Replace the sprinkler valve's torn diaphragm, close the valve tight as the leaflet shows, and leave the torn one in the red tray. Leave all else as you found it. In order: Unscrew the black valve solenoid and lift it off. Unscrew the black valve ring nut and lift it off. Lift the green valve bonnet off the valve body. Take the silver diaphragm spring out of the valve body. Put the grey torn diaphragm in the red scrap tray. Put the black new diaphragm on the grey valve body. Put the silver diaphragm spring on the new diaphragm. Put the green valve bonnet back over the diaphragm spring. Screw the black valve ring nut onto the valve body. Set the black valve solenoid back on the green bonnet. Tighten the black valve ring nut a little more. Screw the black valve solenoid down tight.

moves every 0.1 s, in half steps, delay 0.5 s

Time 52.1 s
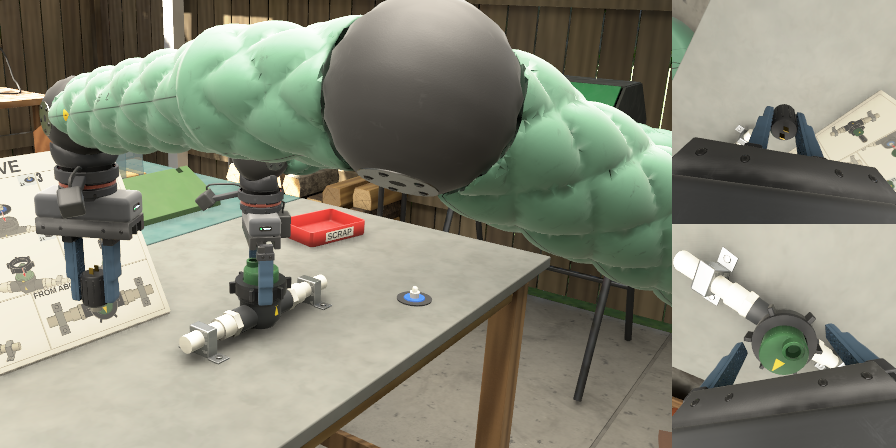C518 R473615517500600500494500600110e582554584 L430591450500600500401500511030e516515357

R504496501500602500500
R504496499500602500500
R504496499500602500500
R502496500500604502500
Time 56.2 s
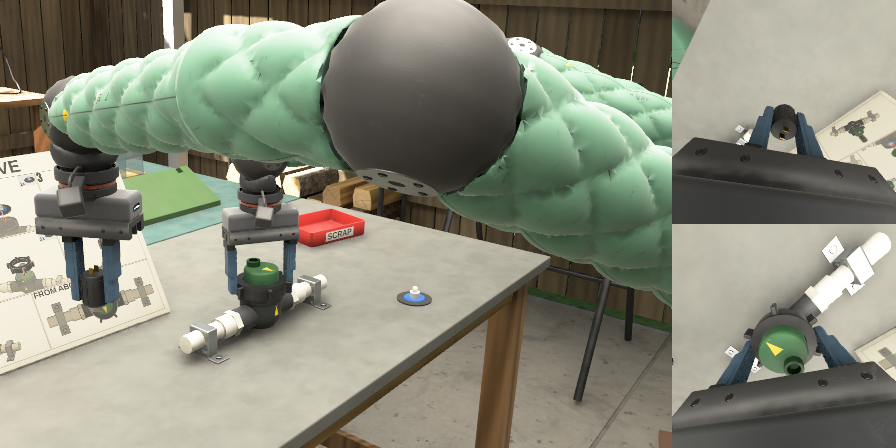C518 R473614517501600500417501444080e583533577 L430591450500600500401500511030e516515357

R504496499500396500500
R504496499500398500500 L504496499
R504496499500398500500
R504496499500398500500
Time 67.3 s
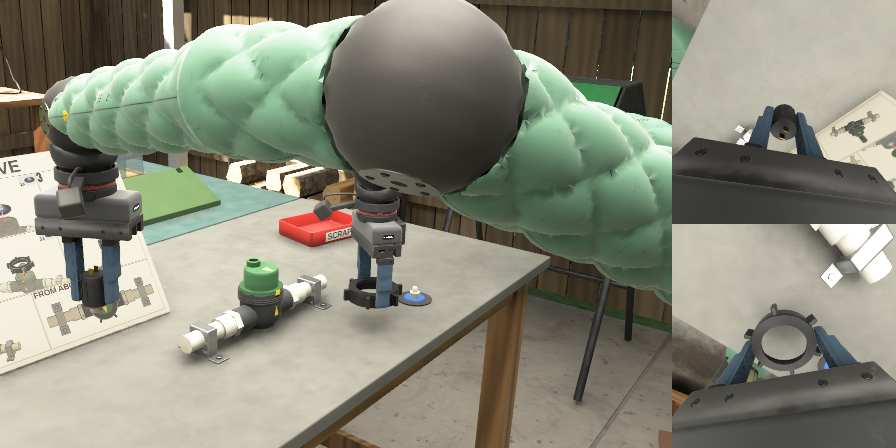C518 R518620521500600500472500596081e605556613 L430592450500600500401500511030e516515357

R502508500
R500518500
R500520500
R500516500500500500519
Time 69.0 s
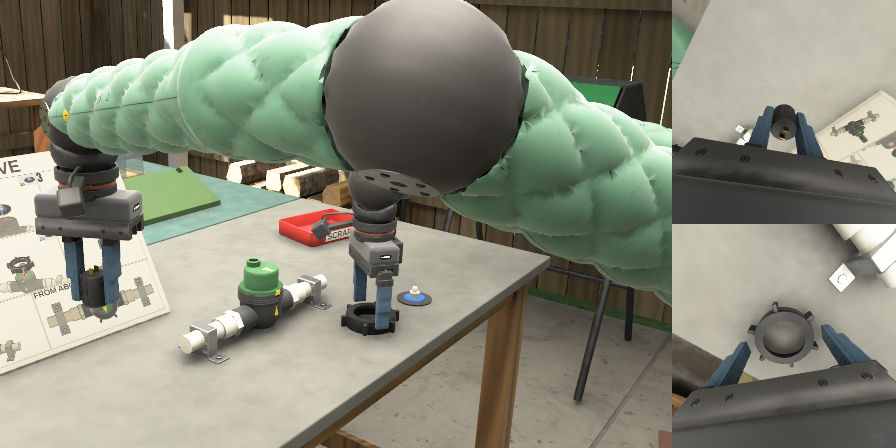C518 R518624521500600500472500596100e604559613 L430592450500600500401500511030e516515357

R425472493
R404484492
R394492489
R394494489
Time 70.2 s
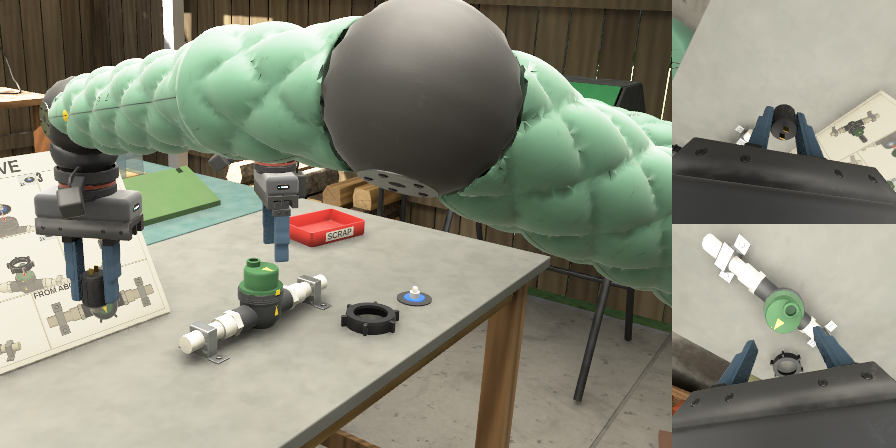C518 R477599517501600500472501596078e585548587 L430592450500600500401500511030e516515357

R502512500
R502528500
R502540502
R502540502
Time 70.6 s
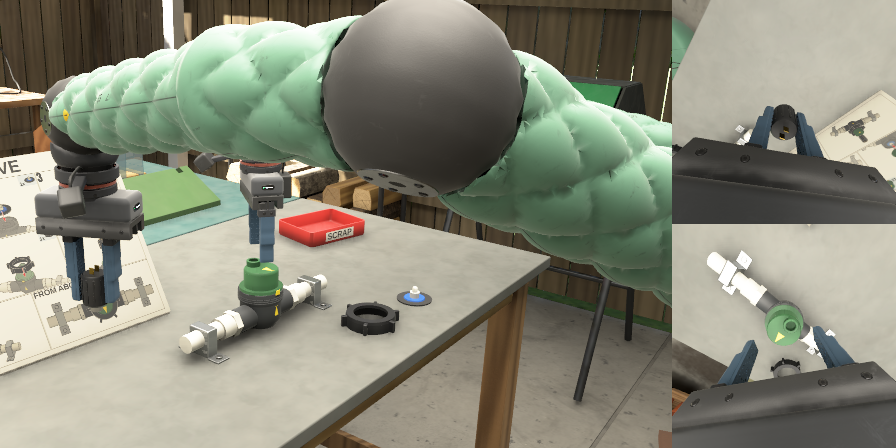C518 R473599517501600500472500596078e582548583 L430591450500600500401500511030e516515357

R504534499
R504522499
R504508499
hold
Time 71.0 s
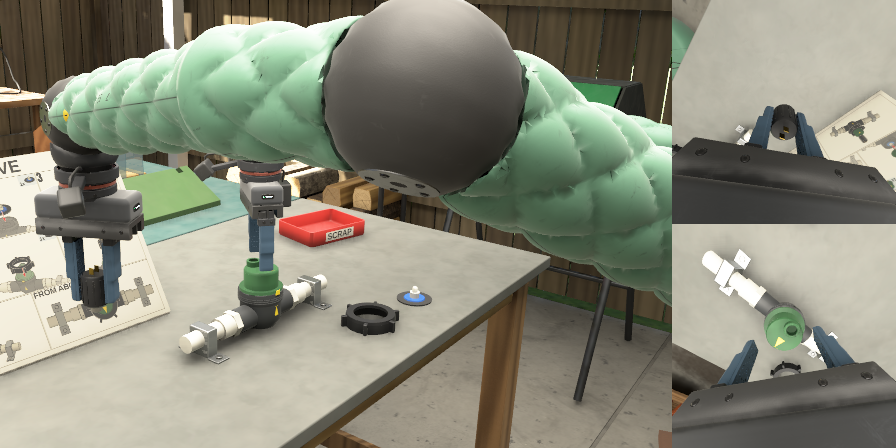C518 R473603517500600500472500596078e582550583 L430592450500600500401500511030e516515357

hold
R504496501500500500462
hold
hold
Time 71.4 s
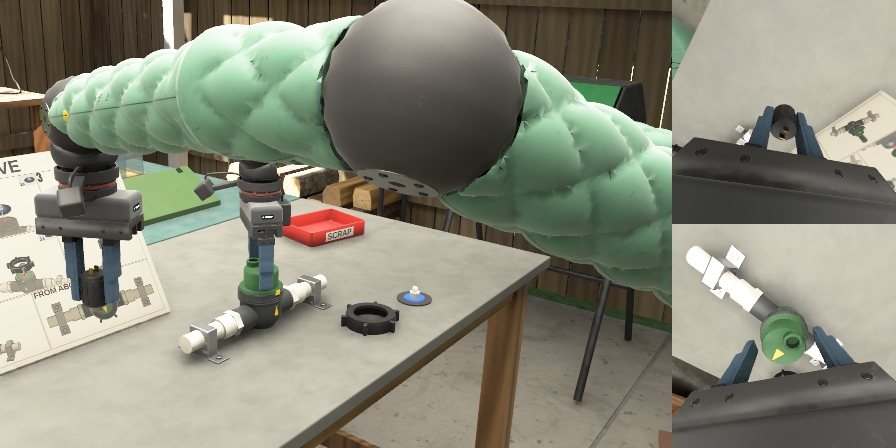C518 R473610517500600500472500596078e581554584 L430591450500600500401500511030e516515357

R502498500
hold
hold
hold
hold
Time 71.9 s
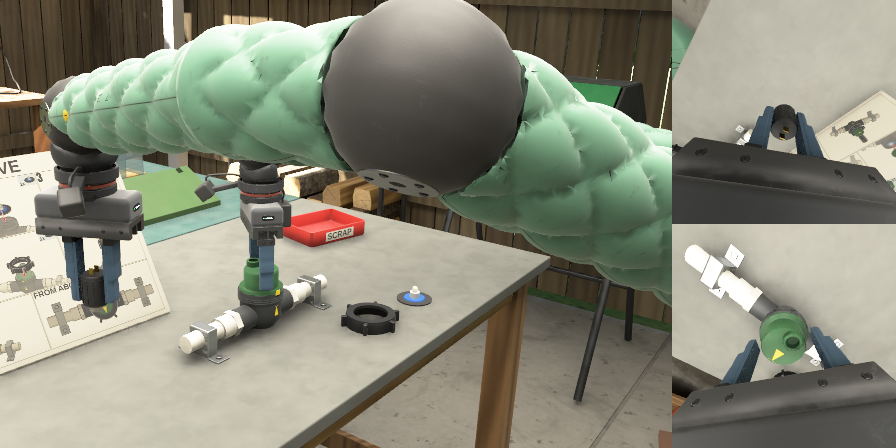C518 R473611517501600500472500596061e582554584 L430592450500600500401500511030e516515357

R504484499
R504468499
R504448498
R505438493
R511448476e489480475
R515470460e486488471
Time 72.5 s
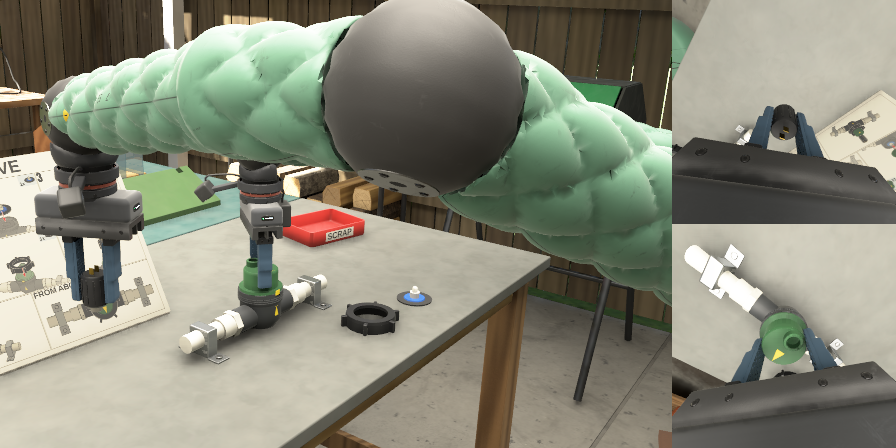C518 R473610517501600500472500596054e581554584 L430592450500600500401500511030e516515357

R520494437
R526514418
R529528414
R530534418
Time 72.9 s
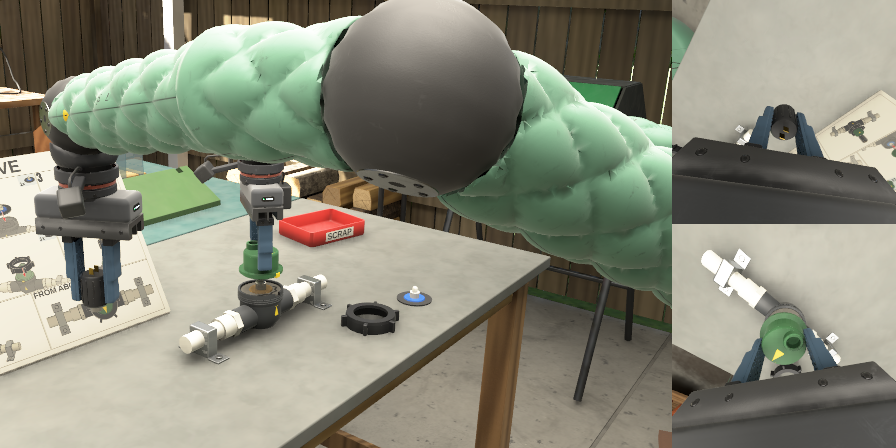C518 R474600516500600500472500596054e582548583 L430591450500600500401500511030e516515357

R524544432
R516552454
R511558474
R507558489
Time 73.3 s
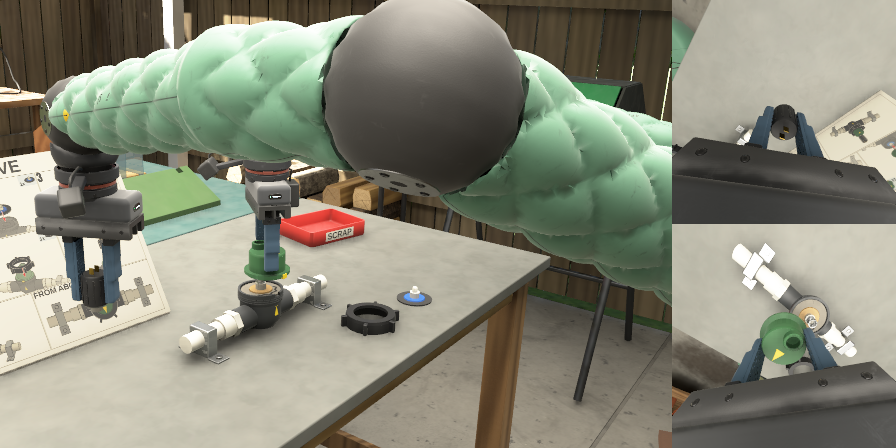C518 R478601501500600500472500596054e579548577 L430592450500600500401500511030e516515357

R504546499
R504528499
R504512499
hold
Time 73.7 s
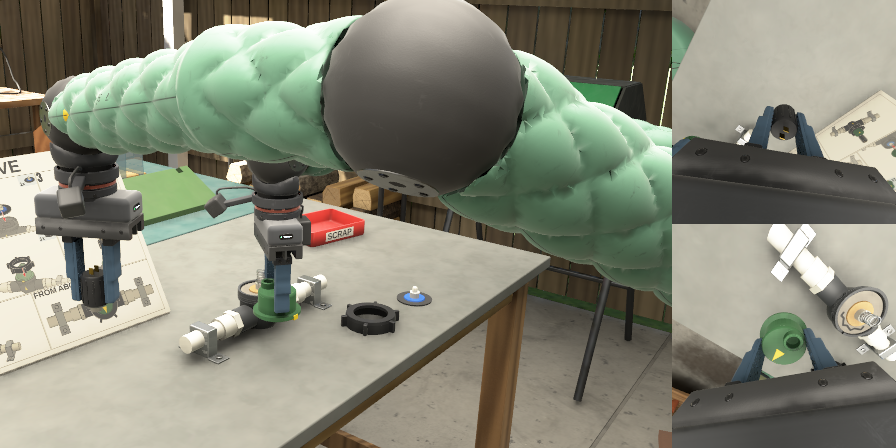C518 R482610489501600500472500596054e576552574 L430591450500600500401500511030e516515357

hold
hold
R502496502
hold
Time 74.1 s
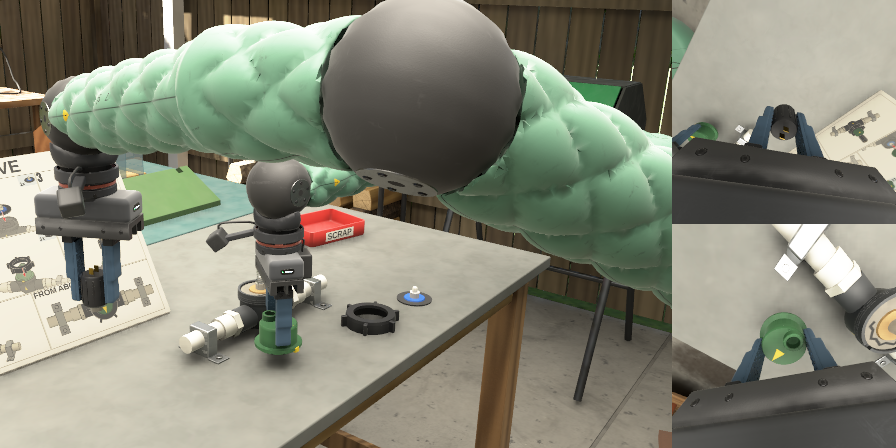C518 R483621487501600500472500596054e575557574 L430592450500600500401500511030e516515357

R502496502
R502496502
hold
hold
R502508500
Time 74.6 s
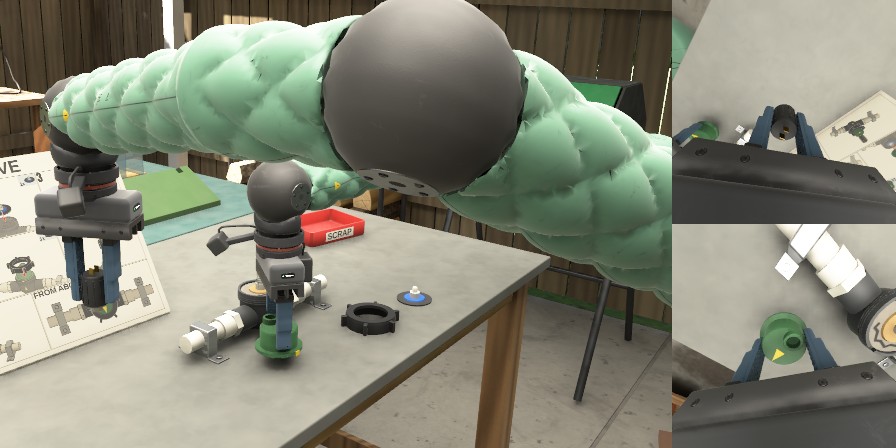C518 R483621487501600500472500596054e575558574 L430592450500600500401500511030e516515357

R502518500
R502520500
R502516502500500502514
hold
R504500499
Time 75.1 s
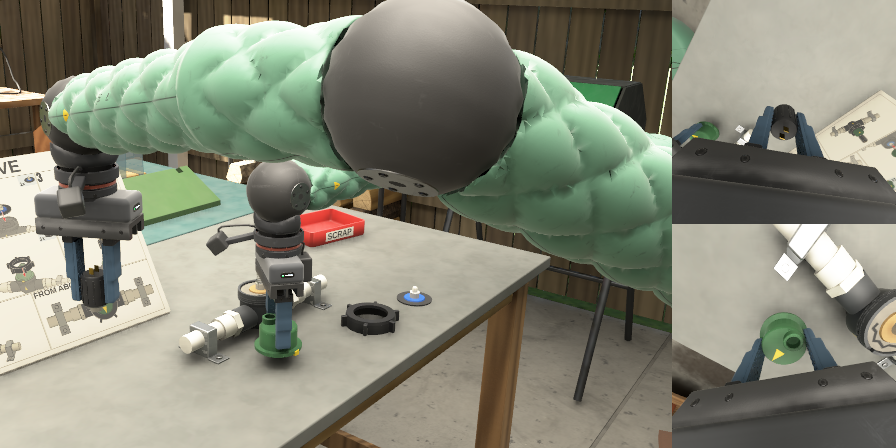C518 R482621488500600500472500596054e575558574 L430591450500600500401500511030e516515357

hold
hold
hold
hold
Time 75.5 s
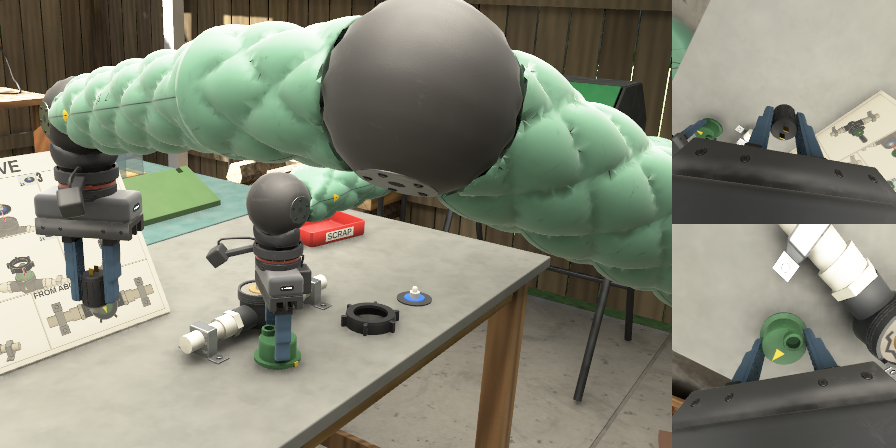C518 R482626488500600500472500596062e575560574 L430592450500600500401500511030e516515357

R502482502
R502464502
R504440499
R504424499
R501422506
R498434516
